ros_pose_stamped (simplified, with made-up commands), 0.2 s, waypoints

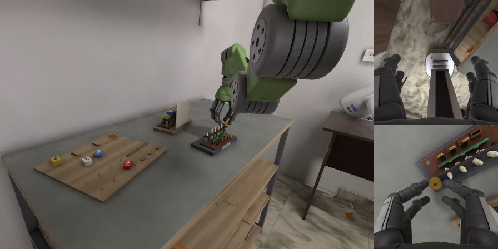R 149 -686 73, 3 -5 -100, 85 53 0, 26, tips 19 -21 146, 18 21 147, -18 20 147, -18 -20 146. L 452 78 190, 0 0 -100, 0 -100 0, 126, tips 18 74 147, 18 -74 147, -18 -74 147, -18 74 147. Base. Camera 190 102 357, 13 -92 -37, -99 -16 6
right_pose: {position: {x: 0.1488, y: -0.6857, z: 0.0732}, orientation: {x: 0.484, y: 0.874, z: -0.015, w: 0.026}}
right_gripper: {position: 0.0255}
right_thumb: {thumb_x: 0.0186, thumb_y: -0.0206, thumb_z: 0.1463}
right_index: {index_x: 0.0184, index_y: 0.0210, index_z: 0.1470}
right_middle: {middle_x: -0.0184, middle_y: 0.0202, middle_z: 0.1466}
right_ring: {ring_x: -0.0184, ring_y: -0.0204, ring_z: 0.1464}
left_pose: {position: {x: 0.4520, y: 0.0784, z: 0.1903}, orientation: {x: -1.000, y: 0.000, z: 0.001, w: 0.000}}
left_gripper: {position: 0.1261}
left_thumb: {thumb_x: 0.0184, thumb_y: 0.0740, thumb_z: 0.1466}
left_index: {index_x: 0.0184, index_y: -0.0741, index_z: 0.1465}
left_middle: {middle_x: -0.0184, middle_y: -0.0741, middle_z: 0.1465}
left_ring: {ring_x: -0.0184, ring_y: 0.0741, ring_z: 0.1465}
base: {forward: 0.0000, left: 0.0000, turn_left: 0.000}

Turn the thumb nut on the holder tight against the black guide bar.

right_pose: {position: {x: 0.1484, y: -0.6858, z: 0.0732}, orientation: {x: 0.489, y: 0.872, z: -0.015, w: 0.026}}
right_gripper: {position: 0.0195}
right_thumb: {thumb_x: 0.0186, thumb_y: -0.0176, thumb_z: 0.1463}
right_index: {index_x: 0.0184, index_y: 0.0160, index_z: 0.1461}
right_middle: {middle_x: -0.0184, middle_y: 0.0162, middle_z: 0.1465}
right_ring: {ring_x: -0.0184, ring_y: -0.0169, ring_z: 0.1464}
left_pose: {position: {x: 0.4520, y: 0.0785, z: 0.1903}, orientation: {x: -1.000, y: 0.000, z: 0.000, w: 0.000}}
base: {forward: 0.0001, left: 0.0000, turn_left: 0.000}
